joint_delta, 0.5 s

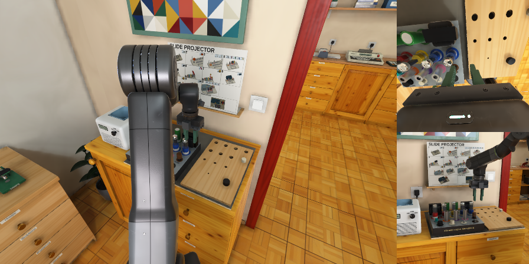R joints 21 40 72 0 68 28, 554 -260 168, 0 1 -100, -76 -65 -1, 34. Torso joints 480. Base. Camera -87 -35 689, 75 -31 -58, -38 -92 0

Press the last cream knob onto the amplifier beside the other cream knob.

R622531450497519379500 B500500500
